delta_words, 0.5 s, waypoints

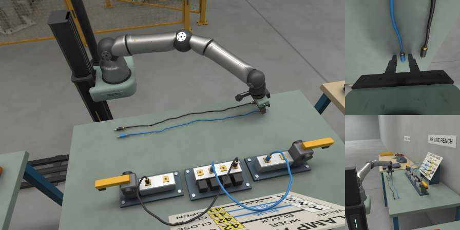R 414 799 703, 40 91 7, -19 0 98, 31. Base. Camera 821, -3 76 64, 100 3 0

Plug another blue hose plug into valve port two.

R right 3 down 7 tipaway 0 B500500500
